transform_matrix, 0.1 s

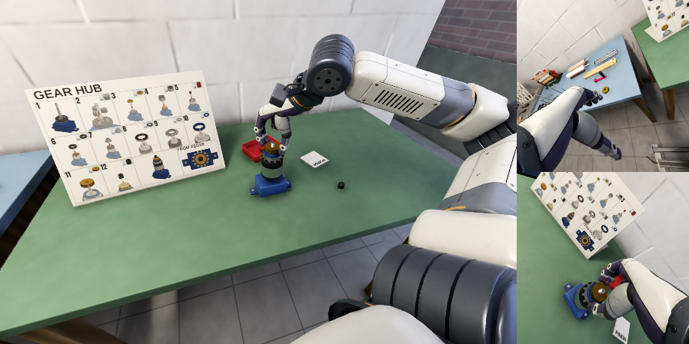R 454 -333 1003, 0 -1 -100, 99 13 0, 43, tips 15 18 125, 23 76 125, 6 76 126, -10 40 66, -21 39 60. L 375 499 1090, 0 0 -100, -100 0 0, 96, tips 15 12 123, 21 -106 124, 4 -106 125, -13 -107 122, -28 -104 102. Base. Head -36 41. Camera 118 -49 1292, 62 -44 -65, -58 -81 0
right matrix: -0.132 0.991 -0.001 0.454 0.991 0.132 -0.005 -0.333 -0.005 -0.002 -1.000 1.003; gripper: 0.043; thumb: 0.015 0.018 0.125; index: 0.023 0.076 0.125; middle: 0.006 0.076 0.126; ring: -0.010 0.040 0.066; little: -0.021 0.039 0.060
left matrix: -0.001 -1.000 0.001 0.375 -1.000 0.001 -0.001 0.499 0.001 -0.001 -1.000 1.090; gripper: 0.096; thumb: 0.015 0.012 0.123; index: 0.021 -0.106 0.124; middle: 0.004 -0.106 0.125; ring: -0.013 -0.107 0.122; little: -0.028 -0.104 0.102
base: 0.000 0.000 0.000
head: -0.620 0.711

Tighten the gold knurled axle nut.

right matrix: -0.558 0.830 -0.007 0.454 0.830 0.558 -0.003 -0.333 0.002 -0.008 -1.000 1.003; index: 0.024 0.076 0.125; little: -0.021 0.039 0.059
left matrix: -0.001 -1.000 0.001 0.376 -1.000 0.001 -0.001 0.499 0.001 -0.001 -1.000 1.090
